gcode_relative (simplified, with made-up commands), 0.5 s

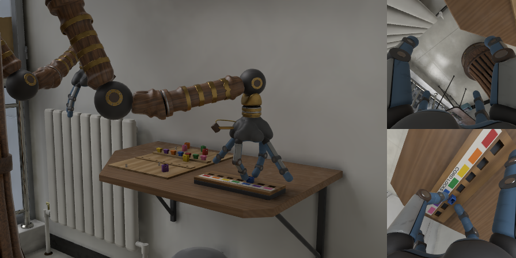R 375 -750 54, 0 0 -100, 95 -30 0, 28, tips 0 -24 179, 145 0 158, 0 24 179, -143 0 160. L 592 84 175, 0 0 -100, 0 -100 0, 195, tips 0 110 179, 110 0 179, 0 -110 179, -110 0 179. Camera -939 -1260 432, 87 47 -17, 48 -88 0

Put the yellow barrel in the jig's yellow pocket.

T1 G91 G1 X45.1 Y75.4 Z33.7 A-0.1 B-0.1 C-10.9 S30.7
T1 M100 (thumb) 0.0 0.4 1.0
T1 M100 (index) 1.0 0.0 -1.5
T1 M100 (ring) -1.0 0.0 -1.5
T2 G91 G1 X0.1 Y0.4 Z-0.1
